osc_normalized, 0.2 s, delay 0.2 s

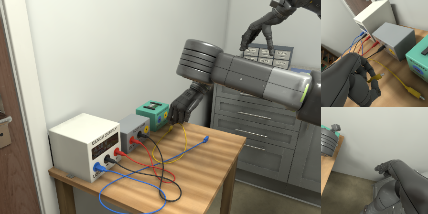R 433 -57 303, 0 0 -100, 100 0 0, 96, tips 15 -12 123, 21 106 124, 4 106 125, -13 107 122, -28 104 102. L 528 246 62, 13 10 -99, 8 -99 -9, 0, tips 18 -36 105, 19 -56 107, 6 -45 63, -10 -42 57, -22 -42 51. Base. Camera -91 867 501, 69 -61 -39, -66 -75 1

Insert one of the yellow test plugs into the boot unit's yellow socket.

[0.001, 0.002, 0.000, 0.000, 0.000, 0.000, -1.00, 0.000, 0.000, 0.000, 0.000, 0.000, 0.000, 0.000, 0.000, 0.000, 0.000, 0.000, 0.000, 0.000, 0.000, 0.000, 0.009, 0.105, -0.065, 0.024, 0.008, 0.275, 1.00, 0.000, 0.000, 0.000, 0.000, 0.000, 0.000, 0.000, 0.000, 0.000, 0.000, 0.000, 0.000, 0.000, 0.000, 0.000, 0.000, 0.000, 0.000]
